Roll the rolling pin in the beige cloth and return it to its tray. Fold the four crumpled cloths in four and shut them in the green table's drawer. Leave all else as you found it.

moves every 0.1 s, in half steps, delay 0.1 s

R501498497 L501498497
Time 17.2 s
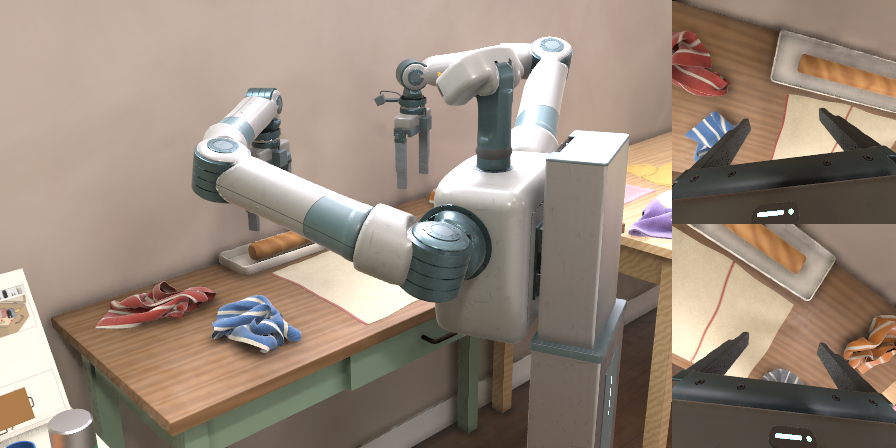C520 R541648740500600500548500588128e626577743 L454651683500600500548500588128e442596599

B497499495
B488497483
B477495466
B466493450
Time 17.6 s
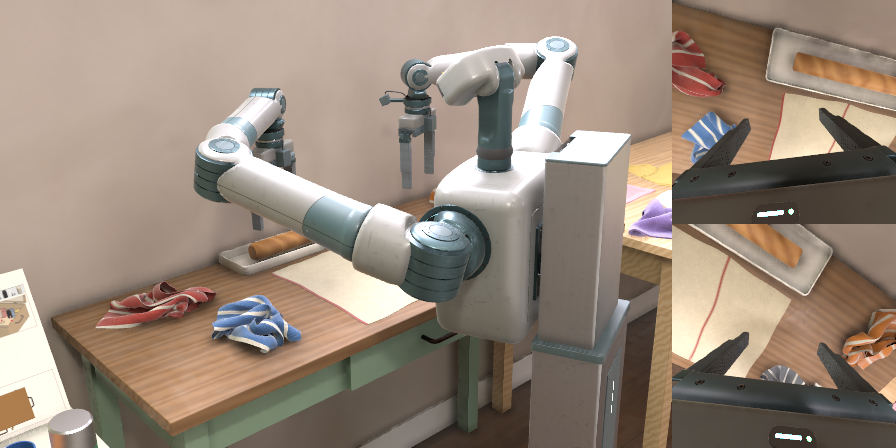C520 R547649740501600500550500586128e630577742 L458652686501600500550500586128e443596601

B457491437
B452490430
B451490429
B454491433
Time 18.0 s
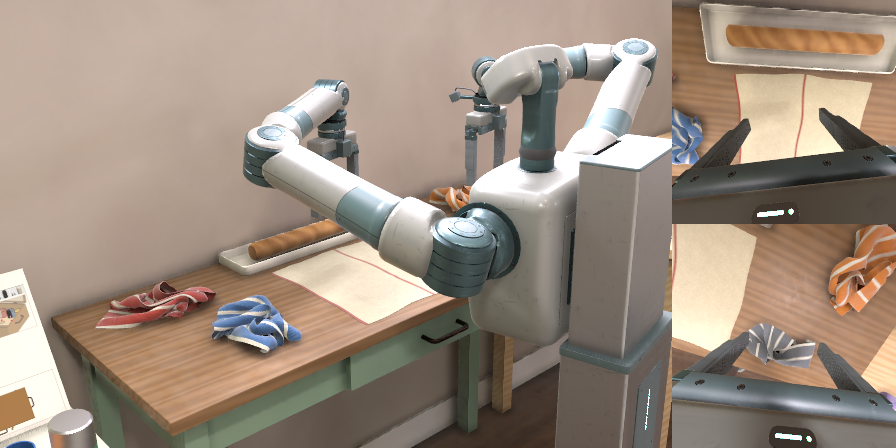C520 R593648737500600500565500576128e671578726 L496651699500600500565500576128e463596618

B460492440
B469494452
B480496468
B491498486
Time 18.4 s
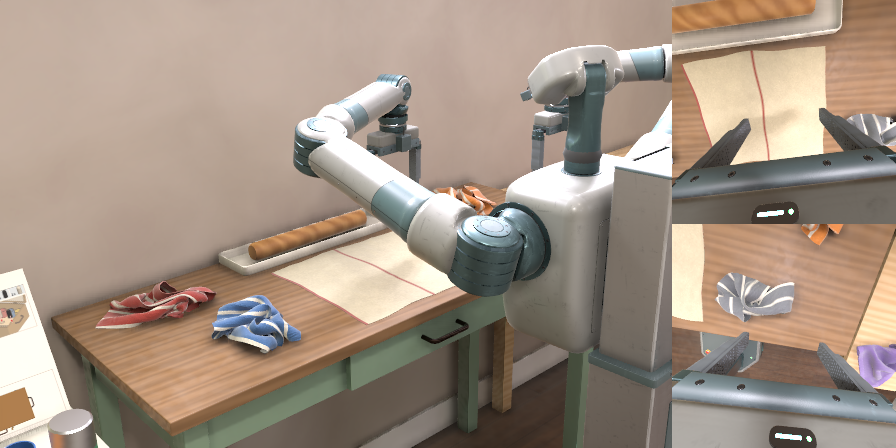C520 R630648727499600500576500565128e708577702 L529651705500600500576500565128e485596632

hold
hold
hold
L506494494
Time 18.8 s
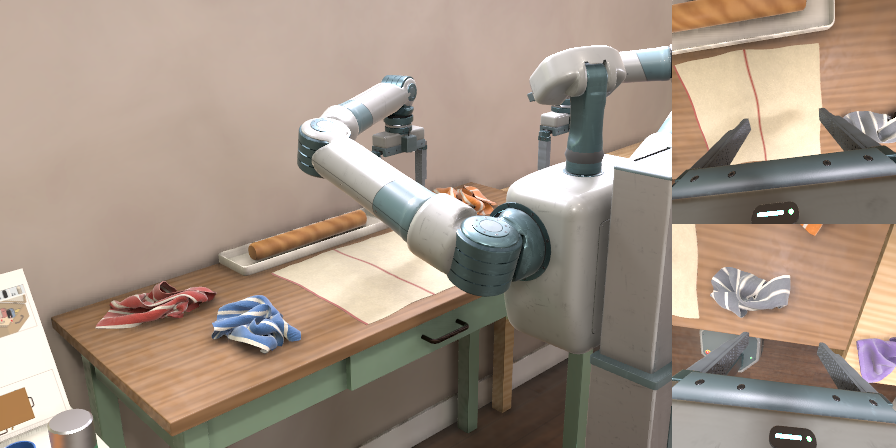C520 R632649727500600500577500564128e712577699 L530652706500600499577500564128e488596633

hold
hold
hold
hold
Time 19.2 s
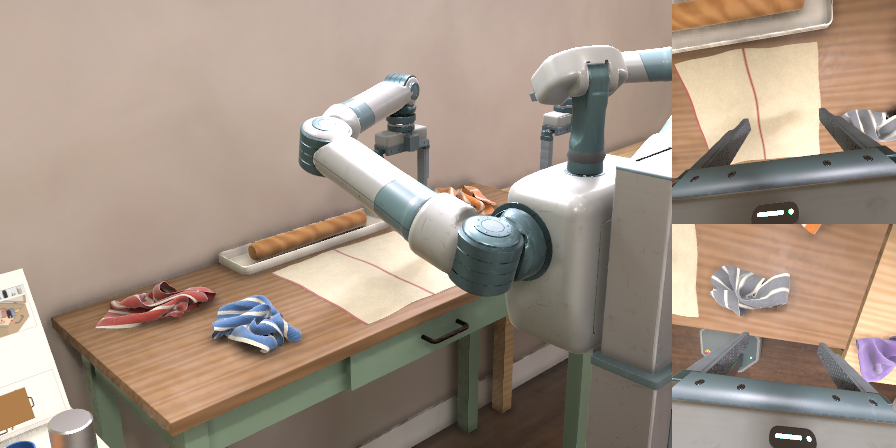C520 R633648726500600500577500564128e713577698 L531651706500600500577500564128e488596633

L492500501501506502500
L484500503501514502493
L471502509501526504500
L459504516500534506496
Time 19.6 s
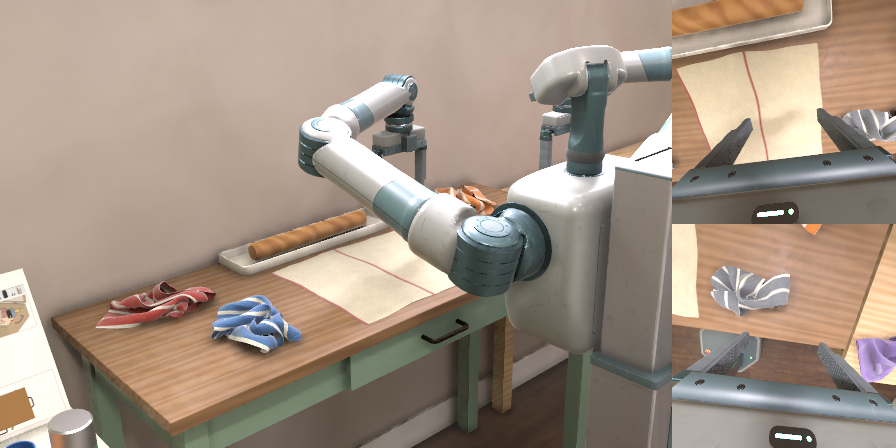C520 R632648726500600500577500564128e713577698 L529651707499600500580501560121e488596633

L451504518501540508500
L448506521501542508495
L450506521502544508500
L448506521502544508495
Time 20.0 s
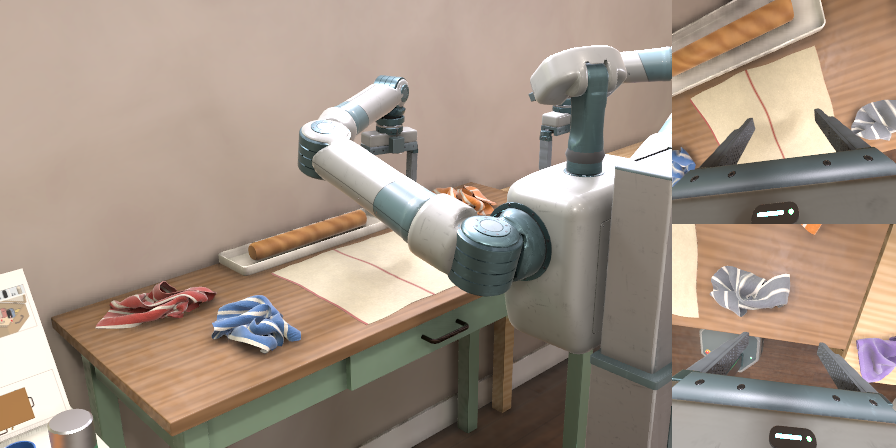C520 R632648727500600500577500564128e713577698 L522652710496600500591504542112e488598634

L447504519503542510500
L447506519501542510495
L448506521501542510500
L448506521501542508495
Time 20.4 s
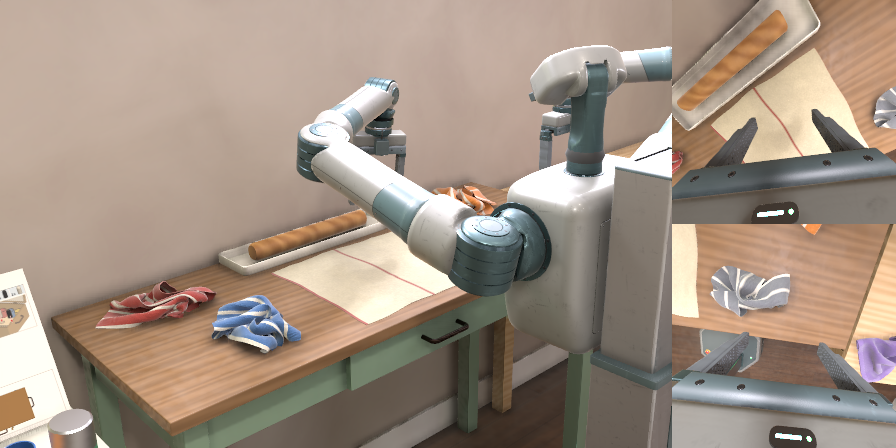C520 R632648726500600500577500564128e713577698 L513654714491600503598508519102e487599634

L448506521502544508500e498502501
L448504521502544508496
L448504521502544508500
L450504521502542508495
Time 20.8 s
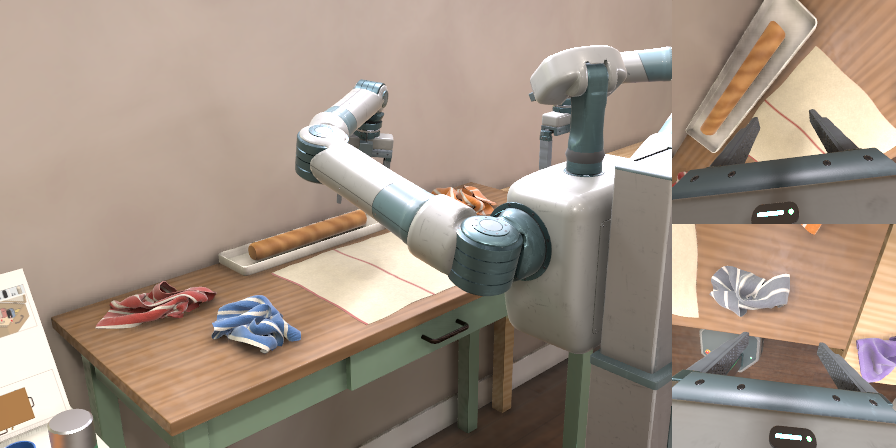C520 R632648727500600500577500564128e713577698 L505655718488599506599512494093e486600633

L450506521501542508500
L450506521501542510495
L451506523501542510500
L449506523503542510495
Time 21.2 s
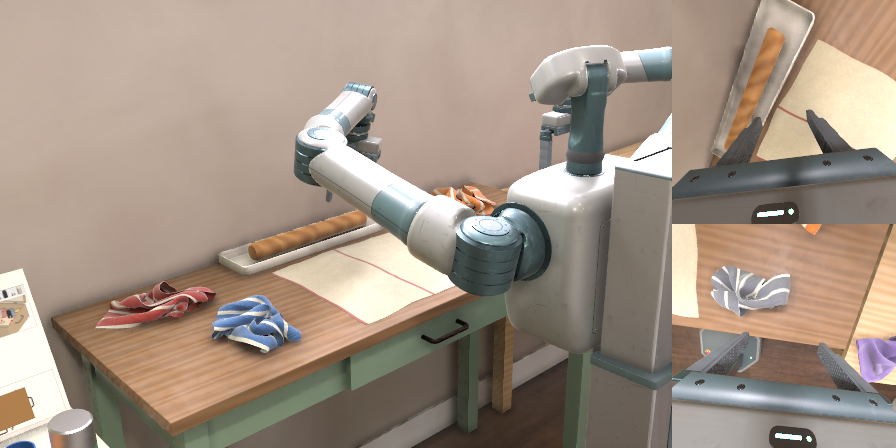C520 R632648727500600500577500564128e713577698 L497656721486599509594516471083e486601633

L448504521502542508500
L448504521502544508496
L450504521502544508500
L452506522501544508495
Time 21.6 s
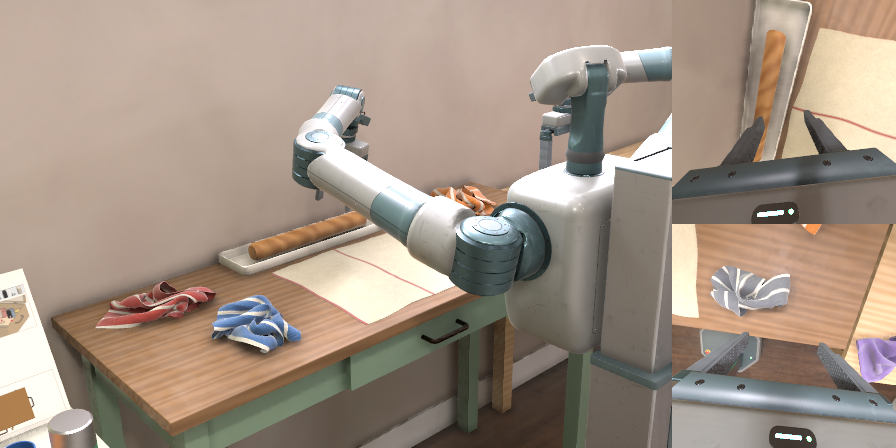C520 R632648726500600500577500564128e713577698 L489657725484598514584520450074e485602633

L451506523501542508500
L452506522501542508500
L459504518502536508500
L466502513502528506500
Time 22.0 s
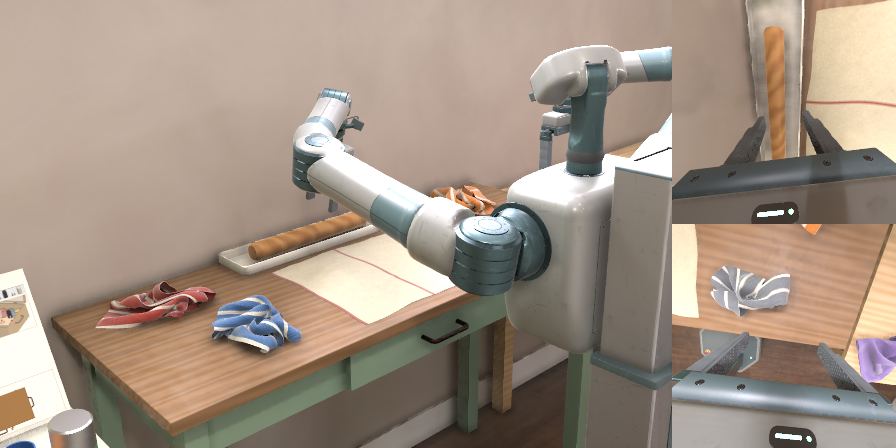C520 R632648727500600500577500564128e713577698 L481659729484597517569523431069e484604633

L479500507501518504500
L490498501501508502497e505500503
L497498499e504498501
L499498496503500501500e501498502
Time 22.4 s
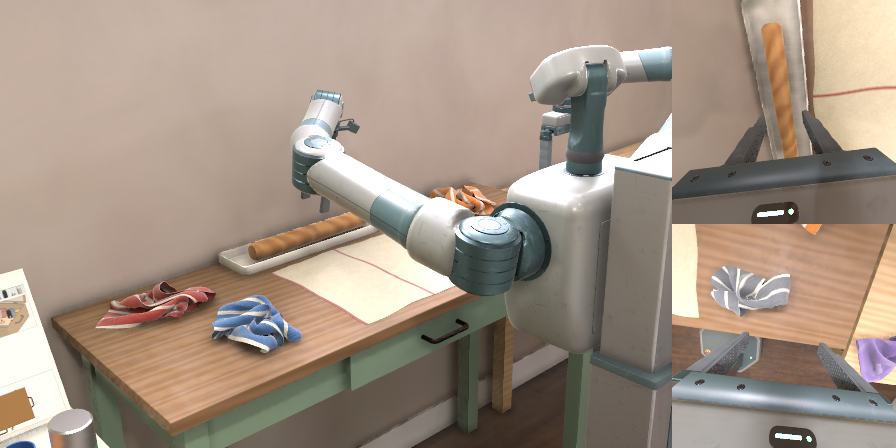C520 R632648727500600500577500564128e713577698 L478659731484597519561525425066e484605633

Le503498503
hold
L499498498500500500500
L501498497
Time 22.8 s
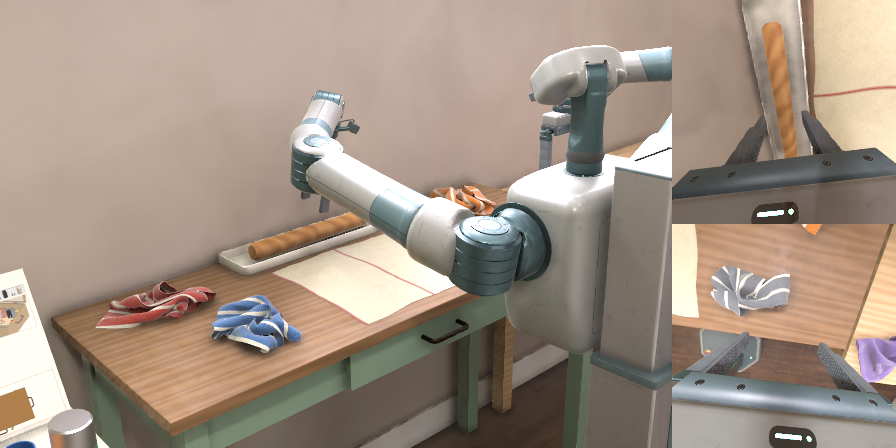C520 R632648726500600500577500564128e713577698 L477659731484597520561526425066e484605632

hold
hold
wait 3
L500496494
hold
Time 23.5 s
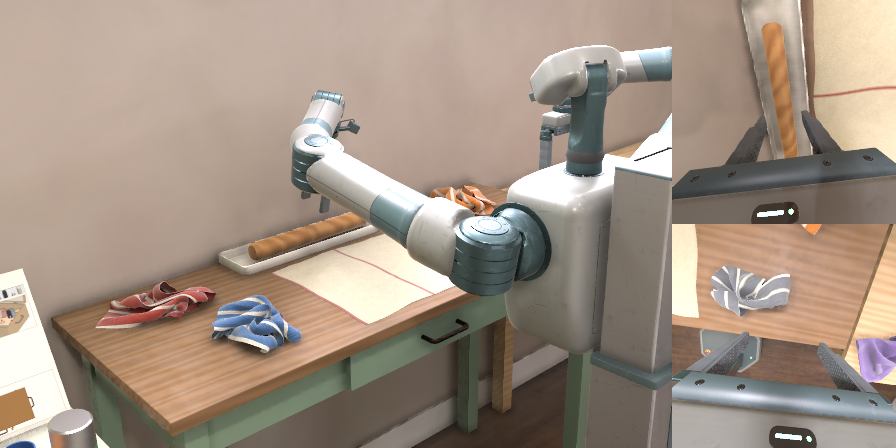C520 R632648726500600500577500564128e713577698 L478659731484597520561526425066e484605633

L500494494
L501496496
hold
hold
L498512501
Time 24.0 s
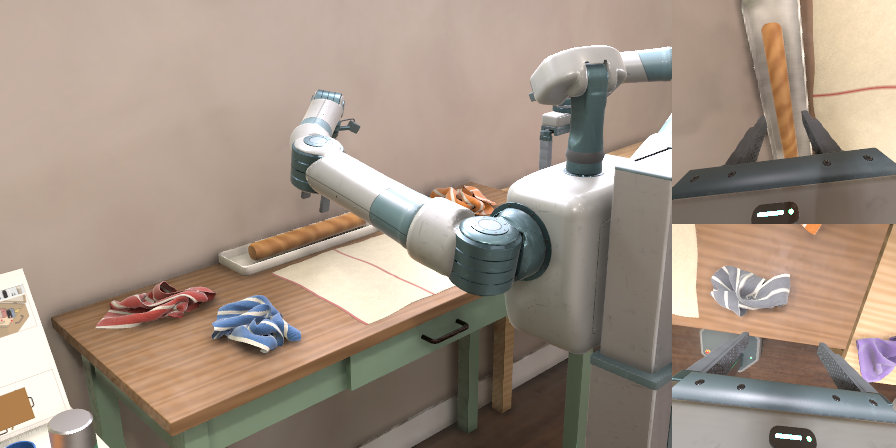C520 R632648726500600500577500564128e713577698 L478659731484597520561526425066e484604632

L495526504
L490548509
L488564514500500500497
L487576517
